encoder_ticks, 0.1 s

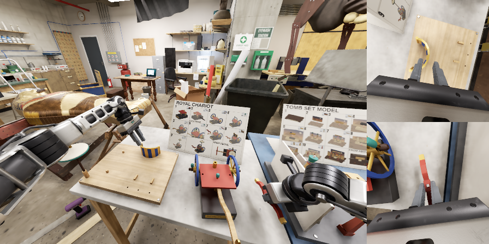R joints 55 62 -69 123 -125 74 46, 426 -226 56, 36 8 -93, 25 -97 1, 15. L joints 74 41 -63 47 -86 93 -87, 566 324 108, -1 -41 -91, -100 3 0, 26. Torso joints 470. Base. Camera 129 18 490, 86 17 -49, 20 -98 0
2669,2755,1262,3444,626,2894,2566,15,2890,2514,1335,2586,1069,3105,1054,26,470,0,0,2048

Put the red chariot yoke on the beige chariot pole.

2686,2780,1271,3472,686,2885,2462,0,2890,2515,1335,2586,1069,3105,1054,26,470,0,0,2048
